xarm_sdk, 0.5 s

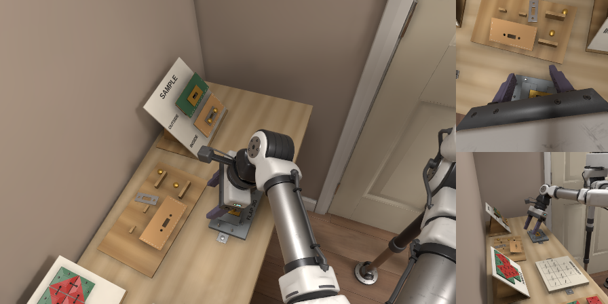R 676 32 61, 53 9 -84, 25 -97 5, 68. Camera 521 345 715, 19 -55 -81, -97 -24 -6
arm.set_servo_cartesian([676.2, 32.1, 61.0, 176.6, -32.3, 16.1])
arm.set_gripper_position(525)

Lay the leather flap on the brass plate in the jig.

arm.set_servo_cartesian([716.6, 51.3, 65.3, 174.0, -35.4, 37.8])
